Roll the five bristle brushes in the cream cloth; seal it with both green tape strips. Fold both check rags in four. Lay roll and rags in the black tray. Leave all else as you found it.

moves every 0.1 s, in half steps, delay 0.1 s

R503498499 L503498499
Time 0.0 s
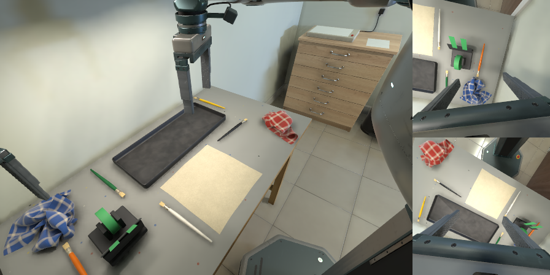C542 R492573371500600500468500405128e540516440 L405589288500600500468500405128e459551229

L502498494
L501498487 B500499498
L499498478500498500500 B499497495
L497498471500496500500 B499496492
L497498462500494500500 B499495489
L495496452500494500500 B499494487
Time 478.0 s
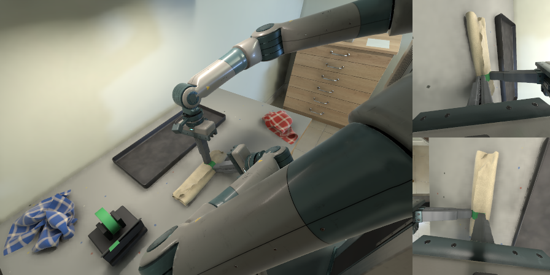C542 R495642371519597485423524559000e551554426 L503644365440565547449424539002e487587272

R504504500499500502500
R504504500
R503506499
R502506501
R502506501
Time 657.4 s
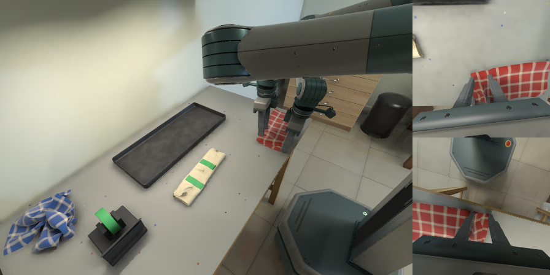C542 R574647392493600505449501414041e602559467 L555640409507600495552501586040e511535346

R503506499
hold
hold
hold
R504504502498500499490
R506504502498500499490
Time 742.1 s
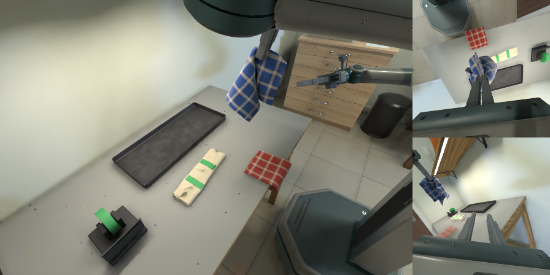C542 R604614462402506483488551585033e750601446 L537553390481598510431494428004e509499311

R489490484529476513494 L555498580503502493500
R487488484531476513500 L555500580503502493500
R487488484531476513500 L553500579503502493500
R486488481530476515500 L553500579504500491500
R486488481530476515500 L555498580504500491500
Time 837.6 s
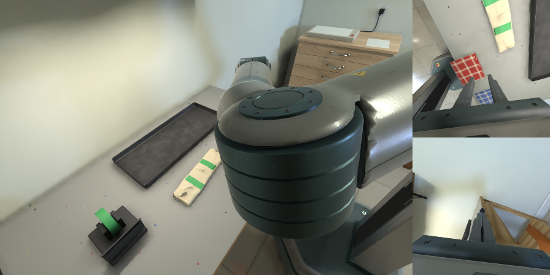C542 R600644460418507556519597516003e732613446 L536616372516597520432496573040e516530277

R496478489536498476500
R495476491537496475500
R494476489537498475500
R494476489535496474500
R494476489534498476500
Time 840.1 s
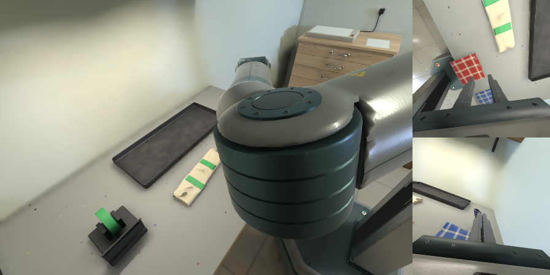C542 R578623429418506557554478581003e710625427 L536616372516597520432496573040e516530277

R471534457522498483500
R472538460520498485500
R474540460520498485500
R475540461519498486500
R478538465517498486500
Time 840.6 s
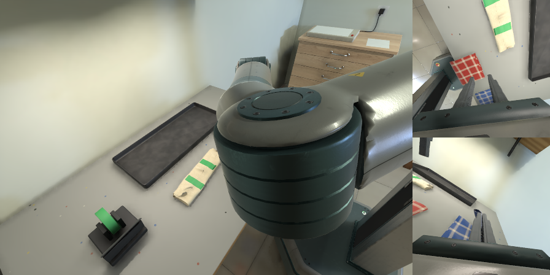C542 R571630419418506557550458576003e702627419 L536616372516597520432496573040e516530277

R484532471514498488500
R489522480509498493500
R494512489
hold
hold
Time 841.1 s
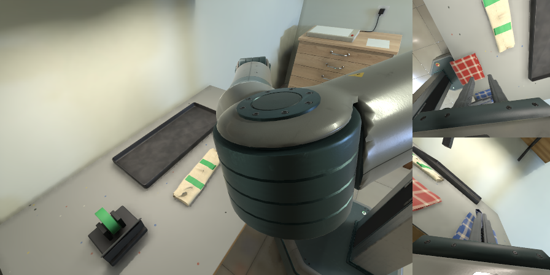C542 R568637413418506557546447572003e698627415 L536616372516597520432496573040e516530277

hold
R503502499501500498500
R502506496503500497500
R499512493507500494500
R495516491509500495500
R495516491507500494500
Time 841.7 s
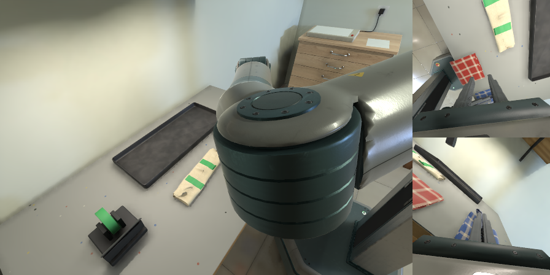C542 R567638412418506557545445571003e697627415 L536616372516597520432496573040e516530277

R496512494506500496500
hold
hold
hold
R504498502500500500514
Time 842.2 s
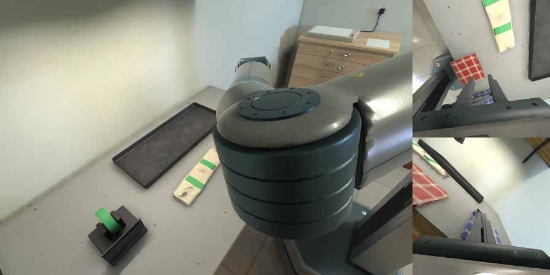C542 R566641411418506557543441569003e696628414 L536616372516597520432496573040e516530277

R504496502500500500512
R507494505
R506492507500500500504
R508494508
R507494505
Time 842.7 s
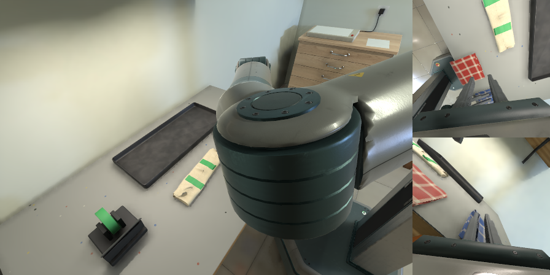C542 R567640412418506557543441569019e696628414 L536616372516597520432496573040e516530277

hold
hold
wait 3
R496498494503500499500
R491496485503500497500
R481494472506500496500e471502481
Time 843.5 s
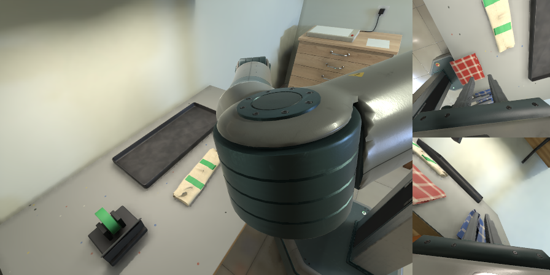C542 R567640412418506557543441568019e697627414 L536616372516597520432496573040e516530277

R475490461507500494500
R473480456
R480468455499498497500
R500456461490496502500
R518448469484494506500
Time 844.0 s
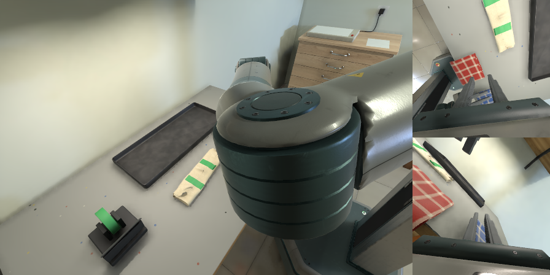C542 R562637404418507557541437566019e691628408 L536616372516597520431496573040e516530277

R529444478482494507500
R532448481482494507500
R527458488484496506500
R521472492489496506500
R512484497
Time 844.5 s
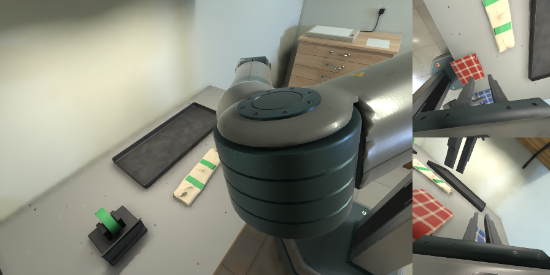C542 R567626399416511552540448575019e697627405 L536615373516597520432496573040e516530277

hold
hold
hold
R507500499497502503500 L504498502500500500504
R514500497491502507505 L505498504
R526502496482504512500 L508500508499498502500
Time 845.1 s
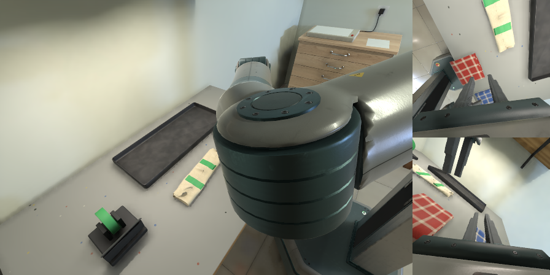C542 R568624398415511552541451577019e699627406 L536616372516597520432496573044e516530277

R537502496473504517500 L511500509499498502503
R544504493467506521500 L514502513
R546504494464506524500e533494503 L516502513497498501503
R547506492461506525500 L517502516
R544506493461506525500 L518504519497496503503
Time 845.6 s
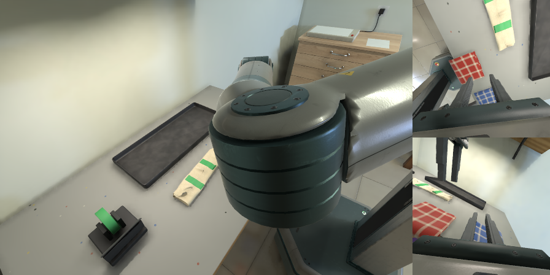C542 R575625397415511552548472583024e705626405 L538616375515597520431496572050e515531280

R544508495462506523500 L519504521497496503500
R544508495464508524505 L523506523497496503504e487502540
R544508495464508524500 L525506524497496503500
R544510495463508525500 L528508527497496503503
R542510494463506525500 L529508530495496502500
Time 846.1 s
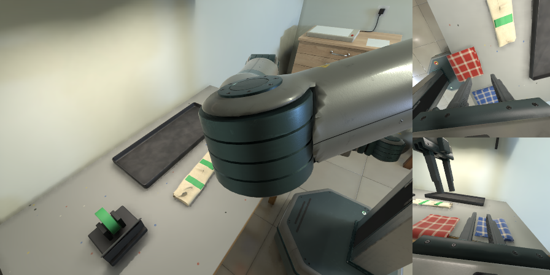C542 R584627396416512553554506584029e713624406 L542618379513598518429497570057e512532288

R539510495463506525500 L531508533495496502504
R538512497464506524500 L534510537495494502500
R538514499464508524505e519494511 L539512541494494504504
R536516498464508524500 L544514545494494504500
R531516498465508526500 L548514549493494506504
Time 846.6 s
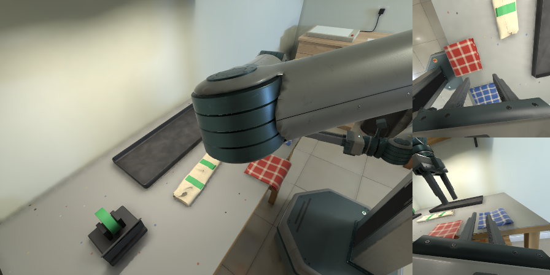C542 R593630395416512554554538575033e719623407 L548620387511598514426498567068e510535301

R530518500465508526500 L550518550494492504500
R529518499465508526500 L550520550494492504503
R527520498463508525500 L547522548494494504500
R527520498463508525503 L544524545493494506500
R524520500465508526500 L541526542494494504500
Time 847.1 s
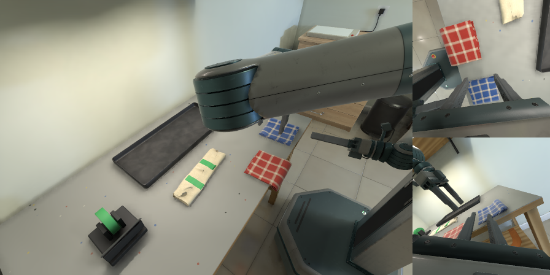C542 R599634395417511555548567557034e722622409 L558624397507599510423499564075e509541321

R524520500465508526500e502500512 L538528538494494504503
R522522499465508526500e492504518 L535530535496494505500
R520522498465508526503e491504520 L534532532496494505500
R519522497467508527500e492504514 L530532531496496505500
R519522497467508527500e489504515 L529532528494496504500
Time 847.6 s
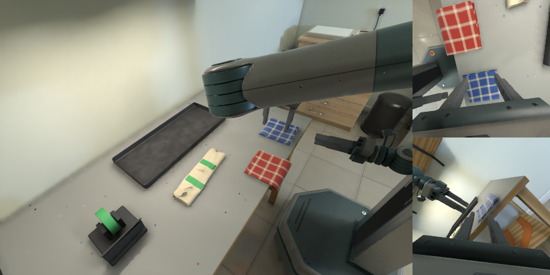C542 R604639395419511557535587533040e722622411 L565631406503600505420500560078e512547337

R519522497465508526500e487504514 L528534525496496505500
R519524497465508526503e482506516 L526536524497496503504
R516522498467508525500e484506511 L525536524497496503500
R515522496470508524500e489504506 L522534520497496503497
R512516498474506519500e489504504 L518526514
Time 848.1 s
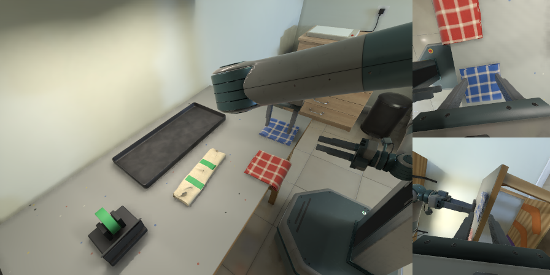C542 R607644394420510559518598507043e719623414 L571639412501600502418500558082e516553349

R508512497481504514500e488504508 L511518509499498502500
Re490504509
R503502499497502503504 L504504502
R503500499
R503500499500500500500
